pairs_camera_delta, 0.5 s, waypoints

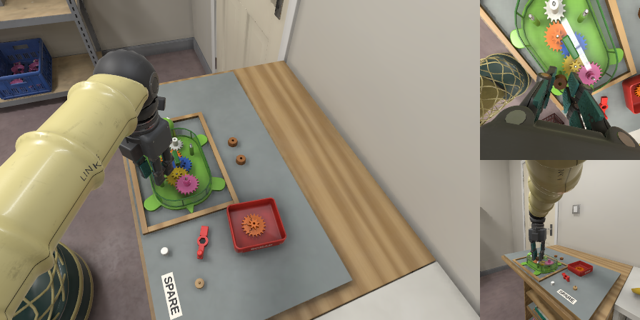R -178 19 588, -6 57 82, 87 43 -24, 23. Camera 594, 6 -58 -81

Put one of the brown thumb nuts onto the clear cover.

position x=-1 y=+4 z=+4 rotation rx=+0.0 ry=+0.0 rz=+0.1 grip=-23
